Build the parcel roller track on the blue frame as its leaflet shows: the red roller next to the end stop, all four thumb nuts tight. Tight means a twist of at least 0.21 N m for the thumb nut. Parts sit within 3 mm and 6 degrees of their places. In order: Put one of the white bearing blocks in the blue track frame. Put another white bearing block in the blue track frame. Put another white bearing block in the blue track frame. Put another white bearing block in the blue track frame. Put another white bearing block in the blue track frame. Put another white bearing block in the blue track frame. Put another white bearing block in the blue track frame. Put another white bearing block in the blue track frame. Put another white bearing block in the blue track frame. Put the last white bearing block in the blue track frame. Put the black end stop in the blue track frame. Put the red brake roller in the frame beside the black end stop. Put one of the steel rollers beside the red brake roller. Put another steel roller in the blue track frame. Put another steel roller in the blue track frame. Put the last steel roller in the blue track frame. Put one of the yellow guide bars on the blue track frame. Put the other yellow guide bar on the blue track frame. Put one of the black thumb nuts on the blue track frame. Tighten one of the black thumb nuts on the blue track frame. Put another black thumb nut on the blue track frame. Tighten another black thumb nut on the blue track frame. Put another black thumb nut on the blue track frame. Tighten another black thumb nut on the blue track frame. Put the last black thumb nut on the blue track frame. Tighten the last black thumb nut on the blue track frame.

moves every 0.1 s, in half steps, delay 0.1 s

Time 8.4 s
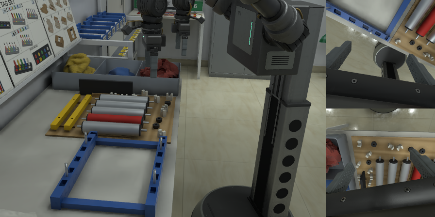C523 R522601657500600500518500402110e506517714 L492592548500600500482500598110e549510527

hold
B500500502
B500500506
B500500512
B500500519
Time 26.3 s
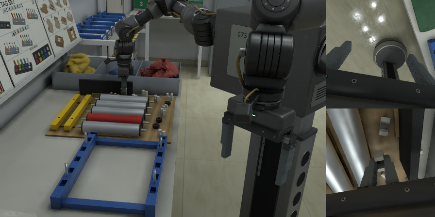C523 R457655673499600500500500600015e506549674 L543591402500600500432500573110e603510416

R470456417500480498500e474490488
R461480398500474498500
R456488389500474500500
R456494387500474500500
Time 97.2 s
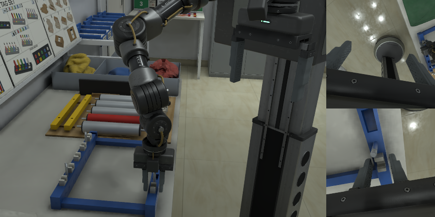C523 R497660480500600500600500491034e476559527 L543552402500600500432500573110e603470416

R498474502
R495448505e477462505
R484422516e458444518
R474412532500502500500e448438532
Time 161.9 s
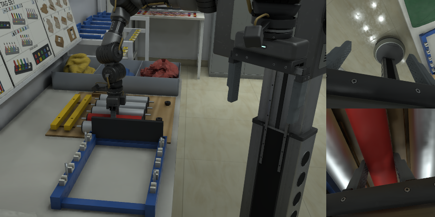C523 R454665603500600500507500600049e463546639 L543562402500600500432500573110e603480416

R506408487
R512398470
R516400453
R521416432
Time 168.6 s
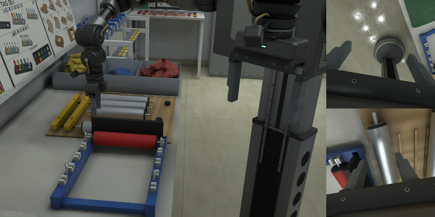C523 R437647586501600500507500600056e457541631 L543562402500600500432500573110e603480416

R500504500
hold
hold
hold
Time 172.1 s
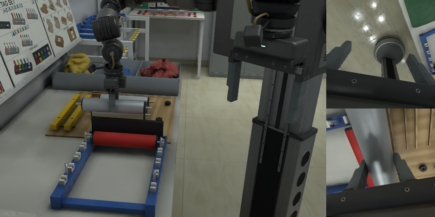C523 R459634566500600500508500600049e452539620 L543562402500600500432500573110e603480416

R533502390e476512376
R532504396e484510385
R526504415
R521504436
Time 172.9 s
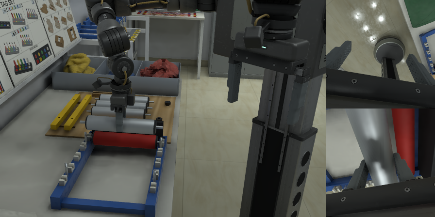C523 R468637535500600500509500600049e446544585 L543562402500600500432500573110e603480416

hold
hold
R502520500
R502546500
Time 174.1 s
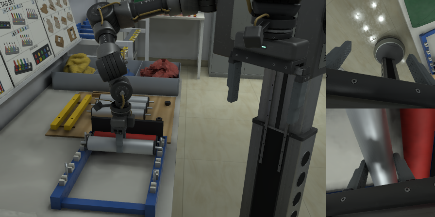C523 R468657534500600500509500600049e449556583 L543562402500600500432500573110e603480416

R500516500
R500518500
R502512500
hold
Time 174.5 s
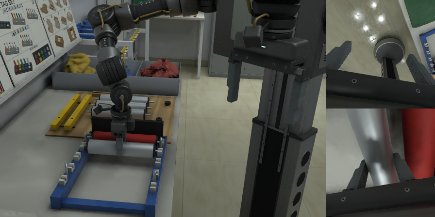C523 R468661535500600500509500600049e449559583 L543562402500600500432500573110e603480416

hold
hold
R502504500500500500515
hold
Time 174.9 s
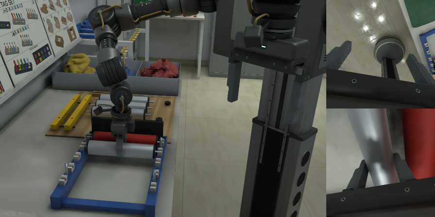C523 R468661535500600500509500600049e450559583 L543562402500600500432500573110e603480416

hold
hold
R498484500e495484497
R500458500
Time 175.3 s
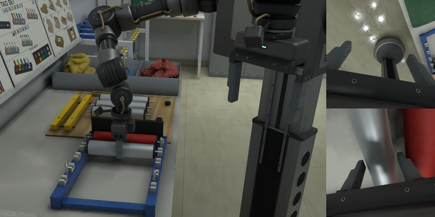C523 R468661535500600500509500600064e450559583 L543562402500600500432500573110e603480416

R498430502
R497412510
R490414530
R482434557
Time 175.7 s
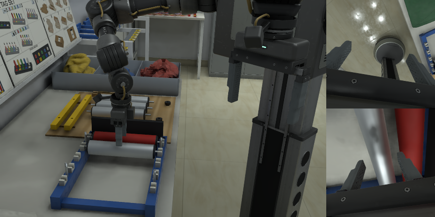C523 R467647536500600500509500600064e448552585 L543562402500600500432500573110e603480416

R474462585
R468484604
R466496616
R464500618e528476623
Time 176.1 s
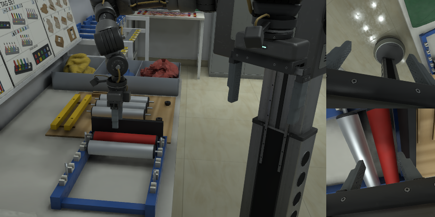C523 R461640555500600500509500600064e449544608 L543562402500600500432500573110e603480416

R464500616
R466500614
R466500614
R464500616
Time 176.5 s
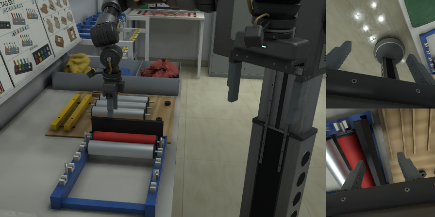C523 R454640578500600500509500600064e457540631 L543562402500600500432500573110e603480416

R464500616500498500500
R464500616
R464502614
R464506614
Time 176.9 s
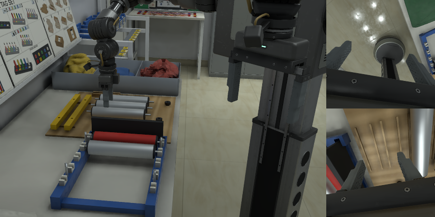C523 R448640598500600500508500600064e465538644 L543562402500600500432500573110e603480416

R465514610
R468522604
R474530585
R483534553
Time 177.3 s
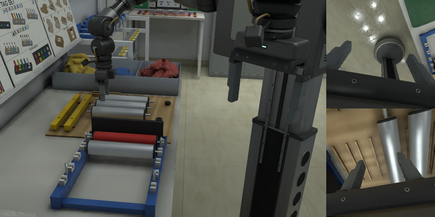C523 R441644620500600500508500600064e473535654 L543562402500600500432500573110e603480416

R492530525
R497518508
hold
hold
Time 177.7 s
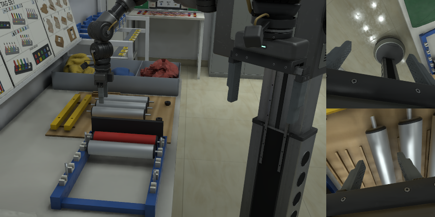C523 R439649625500600500508500600064e473536653 L543562402500600500432500573110e603480416

hold
R500500502
hold
R504502499
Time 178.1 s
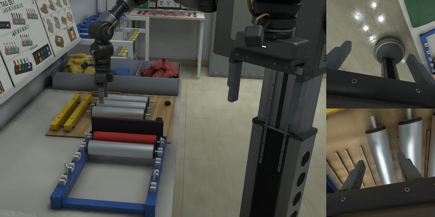C523 R439649625500600500508500600064e473536653 L543562402500600500432500573110e603480416

R524514497
R546528495
R564542495
R568548494
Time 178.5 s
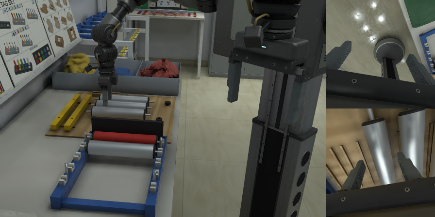C523 R445653624500600500508500600064e473536654 L543562402500600500432500573110e603480416

R556550496500498500500
R538546497
R520540497
R510536499
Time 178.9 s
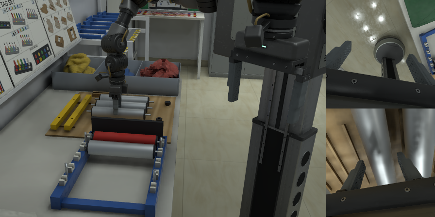C523 R455662623500600500507500600064e472539652 L543562402500600500432500573110e603480416

R504524501
hold
R500500500
hold
hold
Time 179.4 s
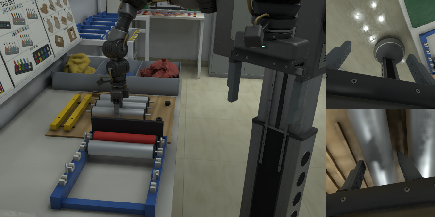C523 R456666624500600500507500600064e470541649 L543562402500600500432500573110e603480416

R500500500500500500460
R500500500500500500460
R500500500500500500460
R502498500500500500460
R502498500500500500490
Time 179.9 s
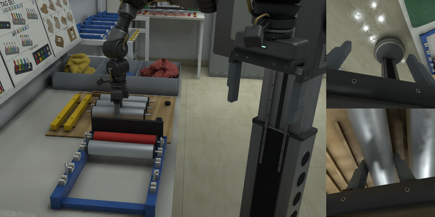C523 R456666624500600500507500600049e470541649 L543562402500600500432500573110e603480416

R500498500500500500490
R500484498500500500490
R500460498
R499430490
R499402480
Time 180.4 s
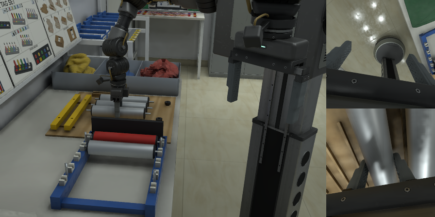C523 R455662623500600500507500600049e473538653 L543562402500600500432500573110e603480416

R498392460
R495398440
R490420417
R486442399
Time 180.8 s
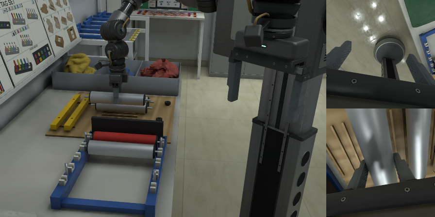C523 R455644617500600500507500600049e477534657 L543562402500600500432500573110e603480416

R486466387
R489482380500500500500
R493492380e431524411
R499494377e431516401
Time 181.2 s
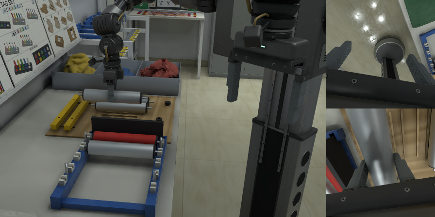C523 R453637596500600500507500600049e467537647 L543562402500600500432500573110e603480416

R503496380
R511496379
R515498379
R519498380
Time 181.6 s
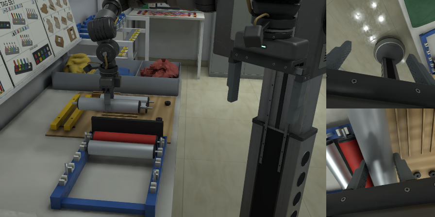C523 R453637569500600500508500600049e452542621 L543562402500600500432500573110e603480416

R524498383498502500500
R528498385
R530496383e478494376
R530496385e486490371
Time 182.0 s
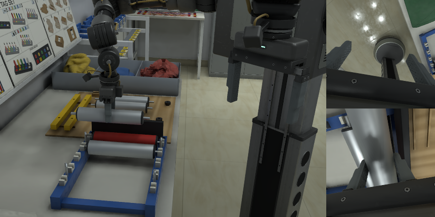C523 R457637549500600500509500600049e448545604 L543562402500600500432500573110e603480416

R530496387e494494376
R533498394e503498382
R528496411500500500500e506486400
R521494434e507486424
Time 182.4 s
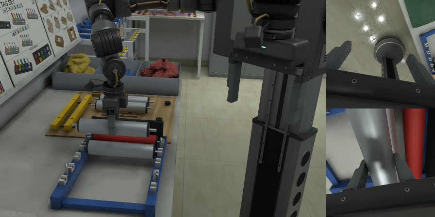C523 R463637527500600500509500600049e446544580 L543562402500600500432500573110e603480416

R513496462e506494457
R507496481e503500481
Re501498494
hold
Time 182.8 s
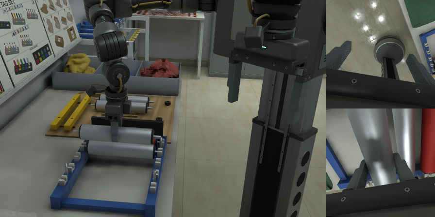C523 R466637517500600500509500600049e448542569 L543562402500600500432500573110e603480416

hold
hold
R502520500
R502546500
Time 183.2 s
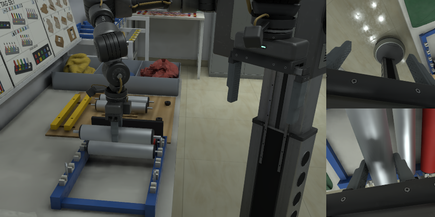C523 R466637517500600500509500600049e448542569 L543562402500600500432500573110e603480416

R500570502
R500574502
R500564502
R502546502
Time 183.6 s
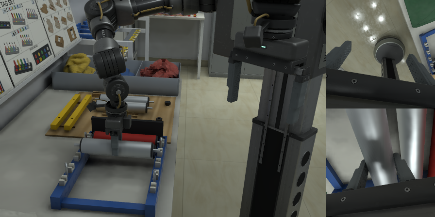C523 R466651517500600500509500600049e449550567 L543562402500600500432500573110e603480416

R502526500
R502514500
R502510500
R500510500
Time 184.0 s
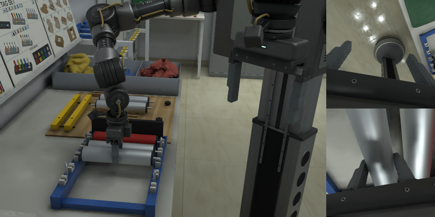C523 R466657517500600500509500600049e451555566 L543562402500600500432500573110e603480416

R500516502
R500518502
R500514502
hold
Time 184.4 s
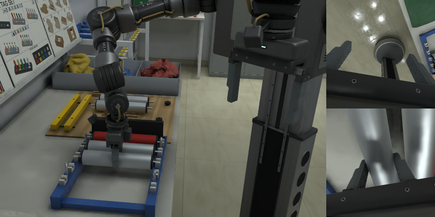C523 R466661517500600500509500600049e451558566 L543562402500600500432500573110e603480416

R500500500
hold
hold
R500504500500500500515
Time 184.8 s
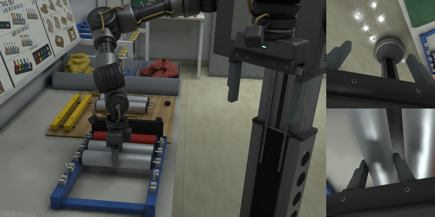C523 R466661517500600500509500600049e451558566 L543562402500600500432500573110e603480416

hold
hold
hold
hold
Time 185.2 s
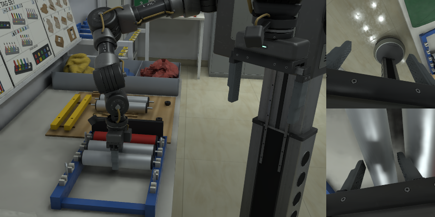C523 R466661517500600500509500600064e452558566 L543562402500600500432500573110e603480416

hold
R502484500e496484499
R500460500
R498432502
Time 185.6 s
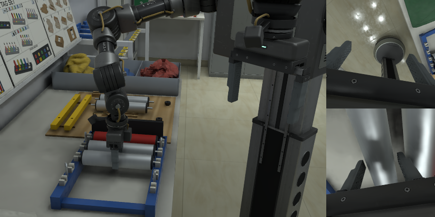C523 R466660517500600500509500600064e451558566 L543562402500600500432500573110e603480416

R499412510
R496414529
R490434556
R484460585
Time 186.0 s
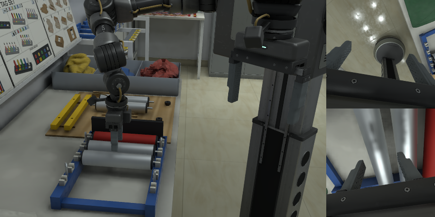C523 R466644521500600500509500600064e448548570 L543562402500600500432500573110e603480416

R479482606e491478604
R476496617e496480616
R477500619e505488620
R479500618e514492623
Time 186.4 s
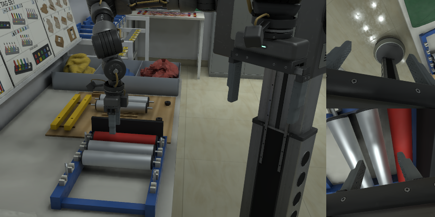C523 R461640541500600500509500600064e446543590 L543562402500600500432500573110e603480416

R479500618e522492624
R477500619e529488621
R477500619e537488618
R477500619e545488615
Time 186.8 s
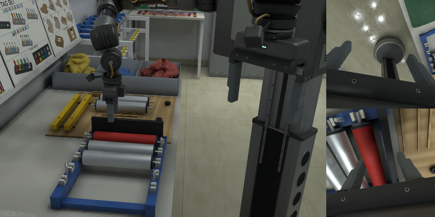C523 R457640564500600500509500600064e450541614 L543562402500600500432500573110e603480416

R479500618500498500500e550484606
R479500618e555484599
R476500617
R476500617
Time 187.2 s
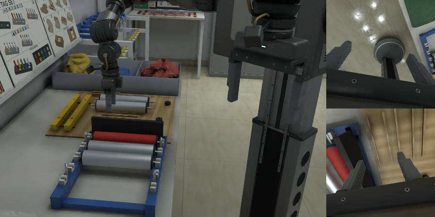C523 R452640588500600500508500600064e459538636 L543562402500600500432500573110e603480416

R476500617
R479500618
R477502619
R477504619
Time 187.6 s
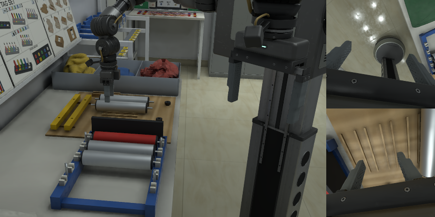C523 R448640611500600500508500600064e472536652 L543562402500600500432500573110e603480416

R477506619
R478514612
R481522606
R484530583
